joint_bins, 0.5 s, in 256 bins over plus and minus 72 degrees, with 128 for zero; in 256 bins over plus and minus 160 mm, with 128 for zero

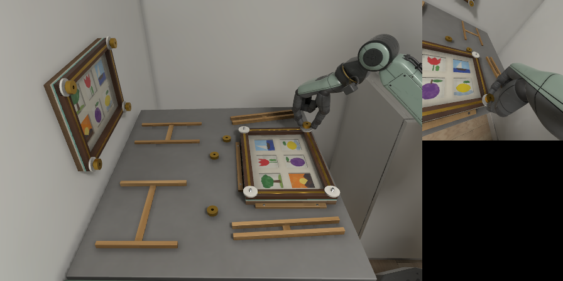R joints -7 4 122 -1 -87 1, 567 80 835, 3 0 -100, 99 11 3, 8, tips 14 37 149, 25 74 150, 8 54 84, -13 50 75. Torso joints 583. Base. Camera 186 765 1306, 63 -52 -58, -66 -75 -4

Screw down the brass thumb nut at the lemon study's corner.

128 128 128 128 128 128 34 126 115 130 125 141 131 128 128 128 128 128 128 128 128 128 128
